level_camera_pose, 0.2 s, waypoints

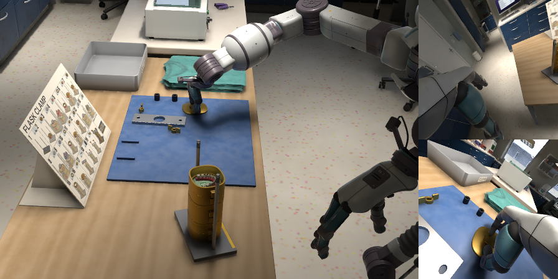R -17 996 1769, -1 100 3, -20 -3 98, 17, tips 24 32 133, 26 85 135, 8 54 93. L 302 697 757, -1 100 0, 91 1 41, 119, tips 22 14 152, 30 -130 154, 6 -130 154. Base. Camera 1019, 2 54 84, 100 -4 0
R496749692499600503480497598017t500500500i500500500m500500500 L575674439499600500591501541119t500500500i500500500m500500500 B500500500

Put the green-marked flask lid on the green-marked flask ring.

R496750692499600503480497598017i499500499
